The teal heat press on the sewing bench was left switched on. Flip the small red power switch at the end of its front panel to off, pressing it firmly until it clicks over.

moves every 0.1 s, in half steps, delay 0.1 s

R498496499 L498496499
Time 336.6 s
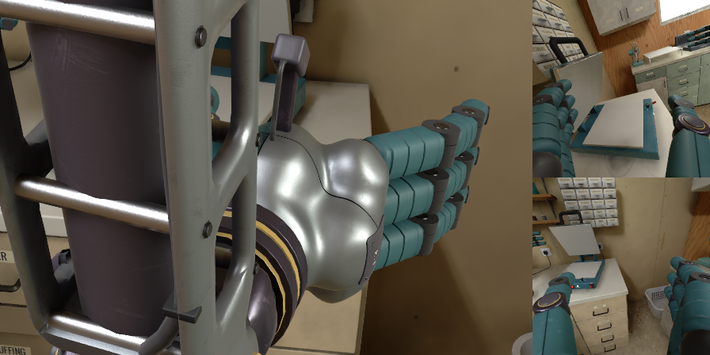C528 R515565393528506596596506471202t500381732i537616735m500616735r463616735e479450292 L414563522600507495493531405202t500620732i537383734m500383734r463383734e305449510

Rt500512505i500494503m500494503r500494503
Rt500550516i500470511m500470511r500470511
Rt500603513i500435516m500435516r500435516
Rt500643490i500420513m500420513r500420513
Rt500642462i500428504m500428504r500428504
Ri500456499m500456499r500456499
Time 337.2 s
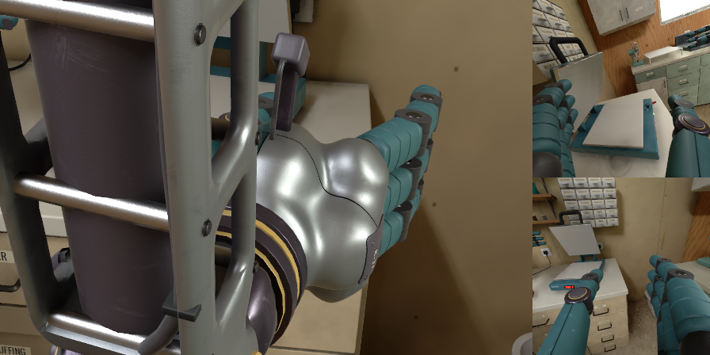C528 R515565393528507596596506471069t500465749i537562751m500562751r463562751e479450292 L414563522600507495493531405202t500620732i537383734m500383734r463383734e305448510

Rt500541477i500486499m500486499r500486499
Rt500516490i500499499m500479497r500499499
Rt500507493i500485486m500461484r500485486
Rt500489499i500488458m500461458r500488458
Rt500480498i500493433m500470431r500493433
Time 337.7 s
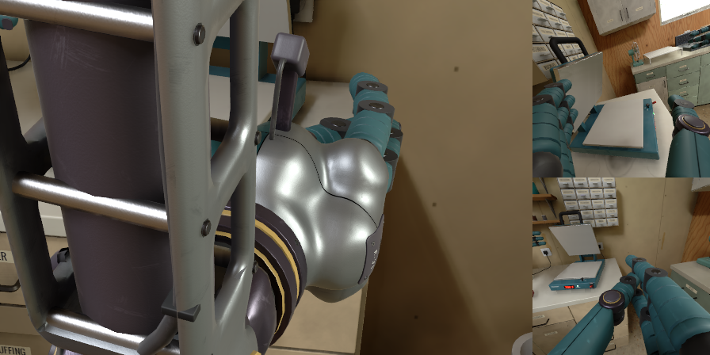C528 R515565393528507596596506471000t500528732i537518747m500546751r463518747e479450292 L414563522600507495493531405202t500620732i537383734m500383734r463383734e305448510

Rt500470502i500512440m500475432r500512440
Rt500465510m500468442
Rt500477508m500478462
Rt500490502i500504496m500499490r500504496
hold
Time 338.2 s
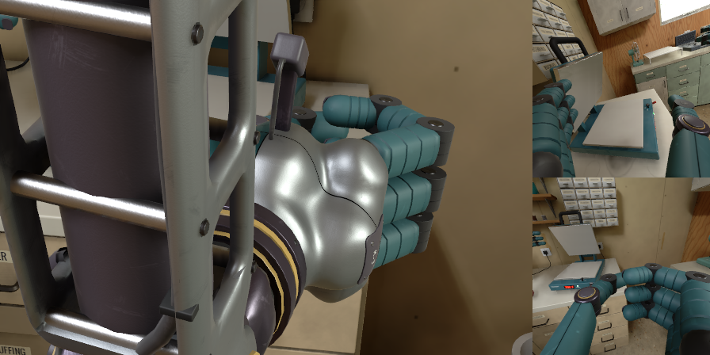C528 R515565393528507596596506471000t500501730i537516675m500519678r463516675e479450292 L414563522600507495493531405202t500620732i537383734m500383734r463383734e305448510

R495504512496500501500t500498501m500500497
R488514530486500502500t500500501m500499499
R479526556476500503500
R471534575466500505500t500501501m500498499 L498498501
R466540587460502507500
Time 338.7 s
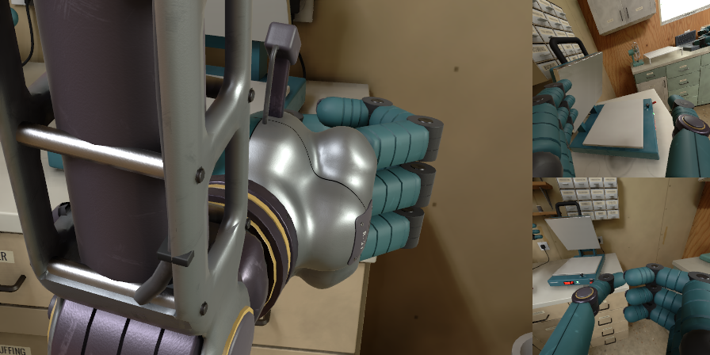C528 R513569400528515595596505471000t500498731i537518673m500520674r463518673e478446296 L414563522600507495493531405202t500620732i537383734m500383734r463383734e305448510

R465540587458502506500t500501500
R464540585458502506500t500501500
R465540583459502508500t500502500m500499500
R468536578460500507500e481460585
R470532571464500506500e482468582
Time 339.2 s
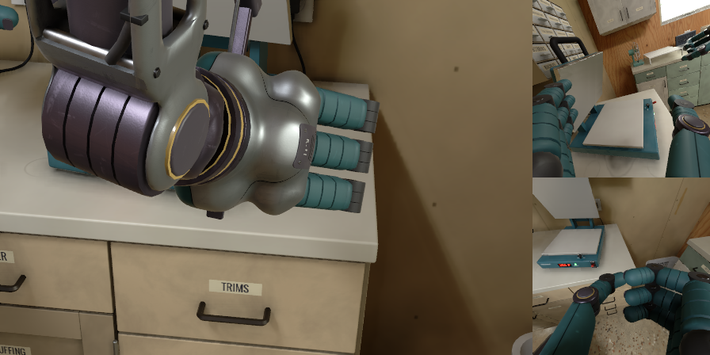C528 R505582423528547584595500469000t500499732i537518673m500518673r463518673e475435317 L414563522600507495493531405202t500620732i537383734m500383734r463383734e305449510

R473530564466502505500e480472591
R474528562470502504500 L499496496
R477524559472500504500
R481522555472500504500
R481520549475502501500
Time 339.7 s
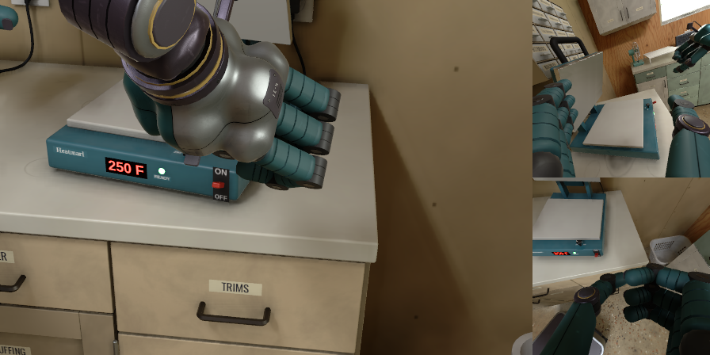C528 R498593441525569568595496470000t500500732i537518673m500518673r463518673e471429339 L414563522600507495493531405202t500620732i537383734m500383734r463383734e305448510

R483518542479502500500
R488514537482502501500
R489514534482502501500
R489514534482502501500
R487516541482502501500
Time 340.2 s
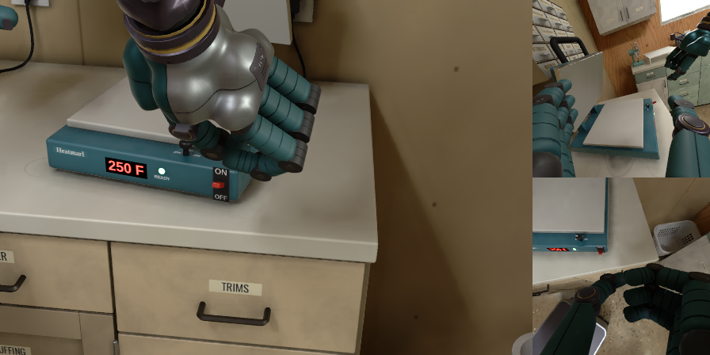C528 R494599452522581554595494470000t500500732i537518673m500518673r463518673e462426363 L414563522600507495493531405202t500620732i537383734m500383734r463383734e304448510

R484520546479502500500
R483524551477502500500
R483522551477502500500
R484522546477502500500
R486518539481502499500
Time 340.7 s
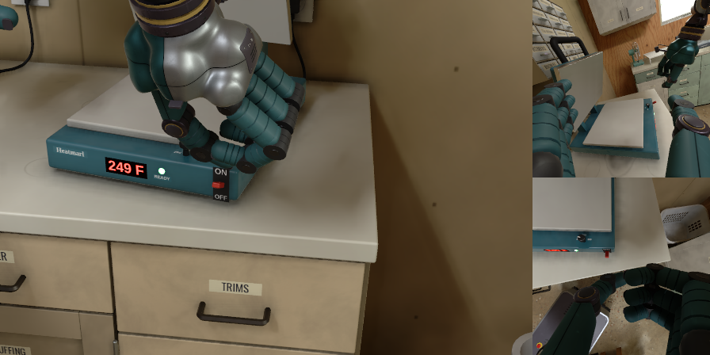C528 R490606464520590538595491471000t500500732i537518673m500518673r463518673e448427389 L414563522600507495493531405202t500620732i537383734m500383734r463383734e305448510

R493508521
R499500504497500497500
R501496496
hold
hold
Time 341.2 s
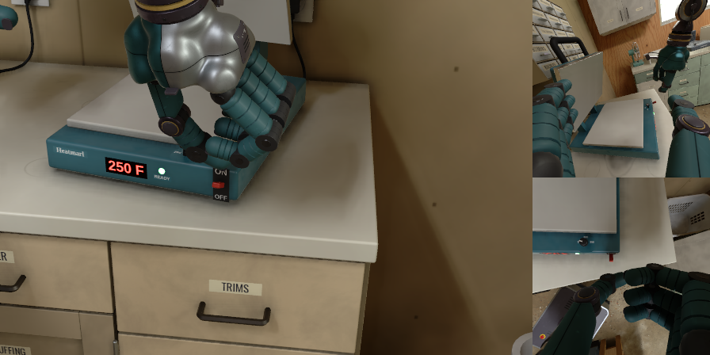C528 R488609470520593530595489472000t500500732i537518673m500518673r463518673e441429399 L414563522600507495493531405202t500620732i537383734m500383734r463383734e304448510

hold
R501496496
R500494494
hold
hold
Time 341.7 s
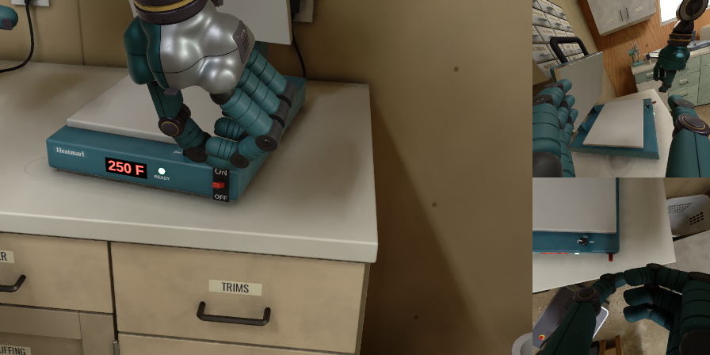C528 R488609469520593530595488472000t500500732i537518673m500518673r463518673e440429399 L414563522600507495493531405202t500620732i537383734m500383734r463383734e305448510

hold
R496500516
R491506534
R487516548
R485524548
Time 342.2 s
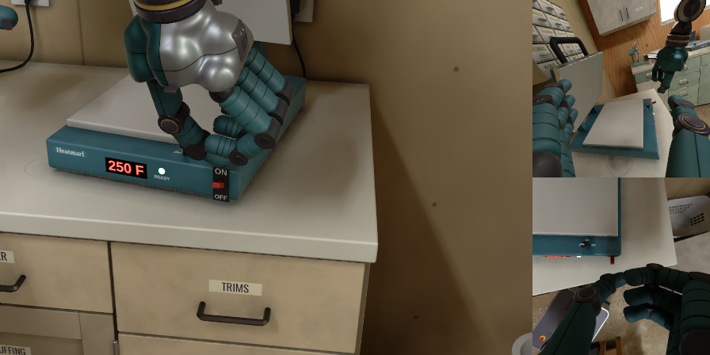C528 R487610473520593530595489472000t500500732i537518673m500518673r463518673e439431402 L414563522600507495493531405202t500620732i537383734m500383734r463383734e305448510

R488528532e496536538
R496530514e502532530
R501532502e503532526
R501534498e503532526
R499532496
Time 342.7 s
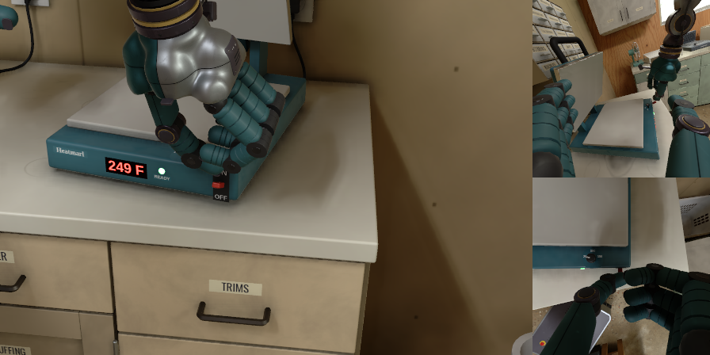C528 R485618481520593529595488472000t500500732i537518673m500518673r463518673e438438411 L414563522600507495493531405202t500620732i537383734m500383734r463383734e305448510

R499528496
R499526496t500499501
R499520498e491524521
R499508498
Rt500497502
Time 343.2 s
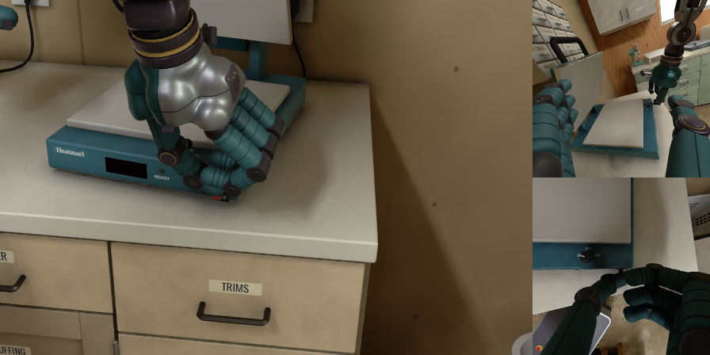C528 R485626481520593530595488472000t500503730i537518673m500518673r463518673e439444415 L414563522600507495493531405202t500620732i537383734m500383734r463383734e305448510

Rt500495502
R501504498t500494503
Rt500493504
R501500498t500493504
R501480496t500492505
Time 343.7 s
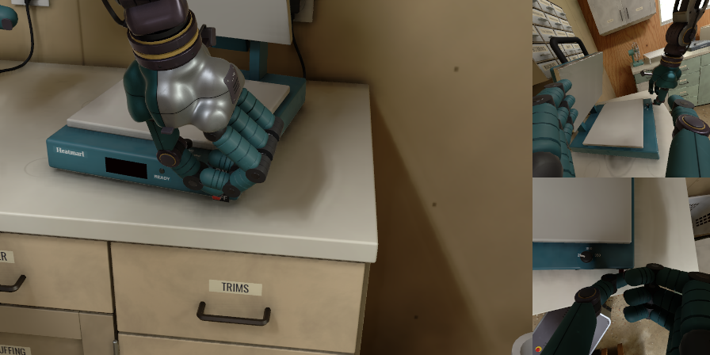C528 R485626481520593530595488472000t500504730i537518673m500518673r463518673e438444416 L414563522600507495493531405202t500620732i537383734m500383734r463383734e305448510

R498456492t500492504
R496426485t500496502
R493406477t500502499
R491398469500500500500e504432428
R492402465t500503498
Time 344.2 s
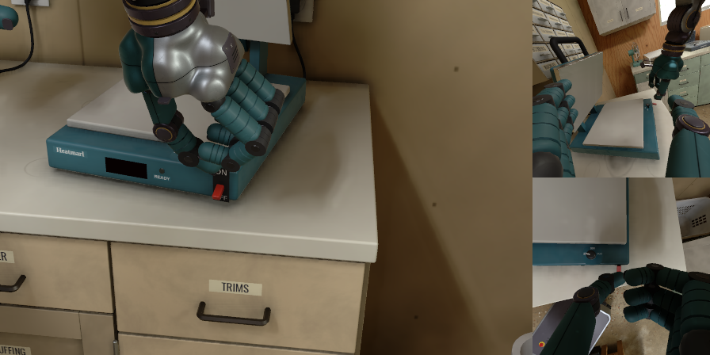C528 R484613479521593531595488471000t500496734i537518673m500518673r463518673e438433406 L414563522600507495493531405202t500620732i537383734m500383734r463383734e305448510

R489406462t500502499
R490410459
R492426465
R494446473
R498472484
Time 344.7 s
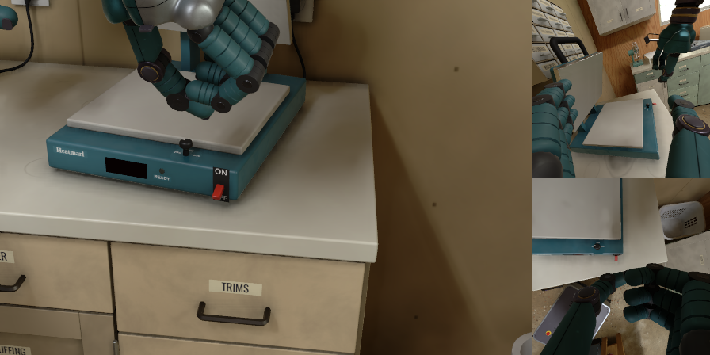C528 R482589469521593531595488471000t500500732i537518673m500518673r463518673e435416386 L414563522600507495493531405202t500620732i537383734m500383734r463383734e305448510

hold
hold
hold
Ri500500501m500500501r500500501
Rt500483506i500506518m500505517r500506518
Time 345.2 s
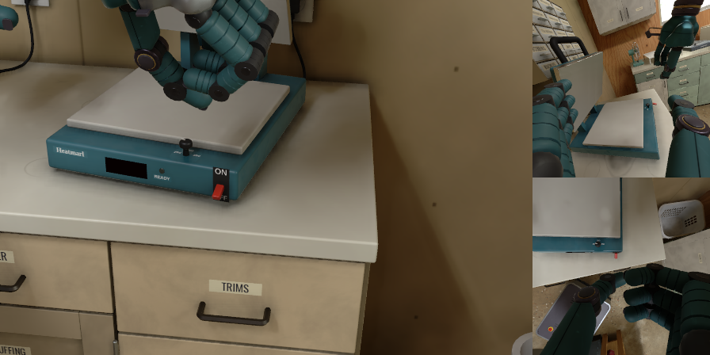C528 R482586468521593530595488471000t500500732i537518673m500518673r463518673e436414381 L414563522600507495493531405202t500620732i537383734m500383734r463383734e305448510

Rt500453512i500532549m500531548r500532549
Rt500414508i500573559m500573559r500573559
Rt500401496i500590541m500590541r500590541
Rt500423490
Rt500455489i500531499r500531499
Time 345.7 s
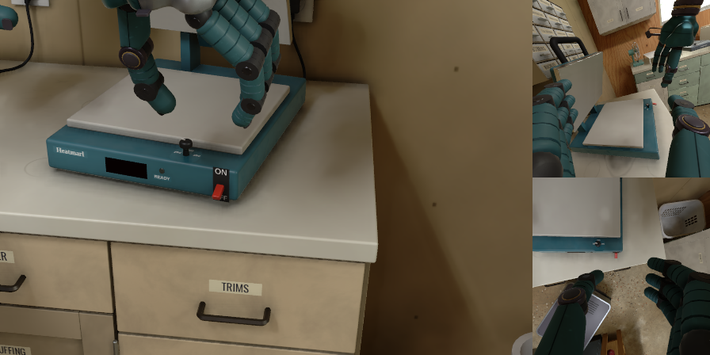C528 R482586468521593530595488471128t500428744i537584736m500584736r463584736e437414381 L414563522600507495493531405202t500620732i537383734m500383734r463383734e305448510

Rt500479492i500509498m500510498r500509498
Rt500492496
hold
hold
hold
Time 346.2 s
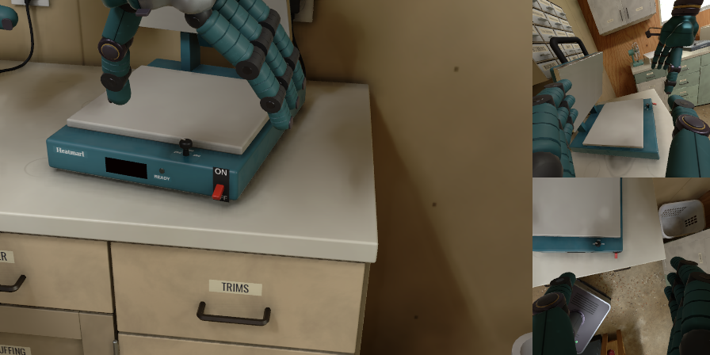C528 R482586468521593530595488471202t500382732i537616735m500616735r463616735e437414381 L414563522600507495493531405202t500620732i537383734m500383734r463383734e305448510

hold
hold
hold
hold
hold
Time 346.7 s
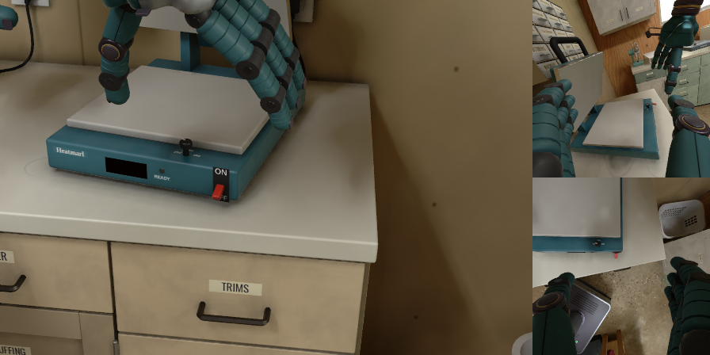C528 R482586468521593530595488471202t500380732i537617735m500617735r463617735e437414381 L414563522600507495493531405202t500620732i537383734m500383734r463383734e305448510

hold
hold
hold
hold
hold
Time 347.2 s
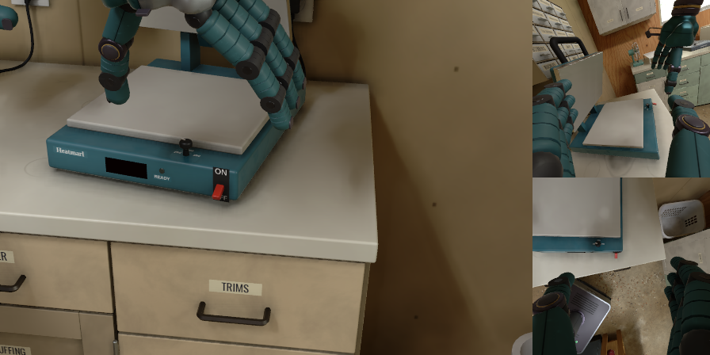C528 R482586468521593530595488471202t500380732i537617735m500617735r463617735e437414381 L414563522600507495493531405202t500620732i537383734m500383734r463383734e305448510

done
